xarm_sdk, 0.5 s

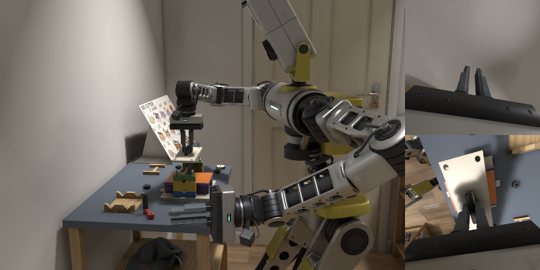R 359 -227 163, 0 0 -100, 97 -26 0, 14. L 429 369 169, 100 0 0, 0 0 100, 13. Base. Camera 457 1155 511, -11 -97 -21, -99 11 -2
right.set_servo_cartesian([358.7, -226.8, 162.8, -179.8, -0.1, 75.1])
right.set_gripper_position(104)
left.set_servo_cartesian([429.0, 369.3, 169.0, 90.0, 0.0, 90.3])
left.set_gripper_position(101)
base.move(0.0, 0.0, 0.0)

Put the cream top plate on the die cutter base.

right.set_servo_cartesian([357.1, -229.2, 151.1, -179.9, -0.1, 74.8])
right.set_gripper_position(3)
left.set_servo_cartesian([428.9, 369.1, 169.0, 90.0, 0.0, 90.2])
